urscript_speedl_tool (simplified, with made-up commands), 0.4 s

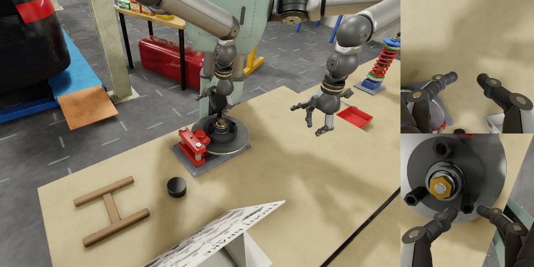R 86 558 767, -1 100 0, -74 -1 68, 28, tips 0 -23 145, 23 103 129, 0 22 147, -23 100 132. L 394 513 604, 1 100 0, 27 0 -96, 28, tips 0 24 145, 23 -102 129, 0 -22 147, -23 -102 129. Base. Camera 707, 1 67 74, 100 -1 0

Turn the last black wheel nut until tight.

right: speedl(in_tool([0.001, 0.001, 0.006, 0.00, 0.02, -2.07]), a=5)
right: rq_move(199)
right: set_thumb([0.000, 0.000, 0.000])
right: set_index([0.000, 0.000, 0.000])
right: set_middle([0.000, 0.000, 0.000])
right: set_ring([0.000, 0.005, -0.004])
left: speedl(in_tool([0.000, 0.000, 0.000, 0.00, 0.00, 0.00]), a=5)
left: rq_move(198)
left: set_thumb([0.000, 0.000, 0.000])
left: set_index([0.000, 0.000, 0.000])
left: set_middle([0.000, 0.000, 0.000])
left: set_ring([0.000, 0.000, 0.000])
set_base([0.000, 0.000, 0.000])
